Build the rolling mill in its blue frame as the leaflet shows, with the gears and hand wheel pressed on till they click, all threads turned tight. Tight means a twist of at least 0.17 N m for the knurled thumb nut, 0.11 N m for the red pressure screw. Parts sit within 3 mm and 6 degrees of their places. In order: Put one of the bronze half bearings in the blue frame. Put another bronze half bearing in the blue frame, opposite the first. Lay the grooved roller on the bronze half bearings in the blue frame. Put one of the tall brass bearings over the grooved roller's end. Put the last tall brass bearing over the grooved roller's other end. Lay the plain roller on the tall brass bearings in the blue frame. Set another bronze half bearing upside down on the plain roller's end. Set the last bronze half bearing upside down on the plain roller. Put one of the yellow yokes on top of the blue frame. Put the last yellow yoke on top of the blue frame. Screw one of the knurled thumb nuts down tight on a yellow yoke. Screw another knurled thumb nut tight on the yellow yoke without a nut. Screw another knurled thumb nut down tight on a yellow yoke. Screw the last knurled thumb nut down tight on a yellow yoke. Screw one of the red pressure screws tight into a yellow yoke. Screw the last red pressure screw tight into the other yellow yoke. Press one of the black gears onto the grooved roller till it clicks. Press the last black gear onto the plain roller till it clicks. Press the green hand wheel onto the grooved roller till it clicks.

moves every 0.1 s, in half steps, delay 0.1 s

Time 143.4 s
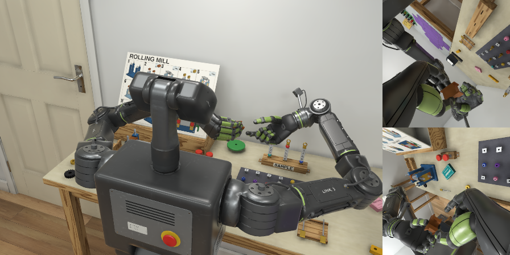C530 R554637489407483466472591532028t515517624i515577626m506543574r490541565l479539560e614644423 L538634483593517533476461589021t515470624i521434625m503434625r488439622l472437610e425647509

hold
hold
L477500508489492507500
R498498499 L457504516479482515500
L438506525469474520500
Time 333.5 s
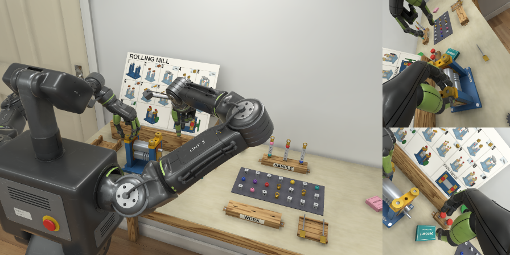C530 R492650505500600500509500600034t514522625i523571625m506571626r490541566l478539560e536594419 L443664517501600501401501511017t515467624i524436626m506435625r490459565l479460559e348639518

L498498499500526500500i497519493r500500497
L499498498500526500500r500500497l501499498
L499498498500516500500t502470486m501514494l501499498
L499498498500506500500r500500497l500499498
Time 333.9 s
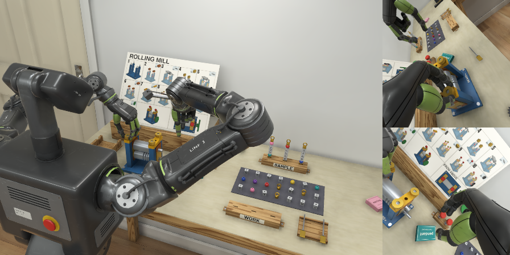C530 R492650505500600500509500600034t514522625i523571625m506571626r490541566l478539560e536594419 L443664517501600501404501528014t517466624i524436626m504437625r490460561l479460556e350640519

hold
Lt500470486r500499497l500500498
L499498498500502500500
L498498499500512500500l500499498
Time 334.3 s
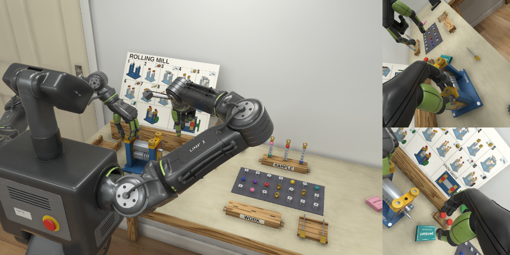C530 R492650505500600500509500600034t514522625i523571625m506571626r490541566l478539560e536594419 L443664517501600500405501531014t517466624i524436626m506437625r491459558l479459553e350641519

L498498499502522501500t499470486r499499499
L498498499502528501500
L498498499500530500500
L498498499500530500500r500499499l500500499
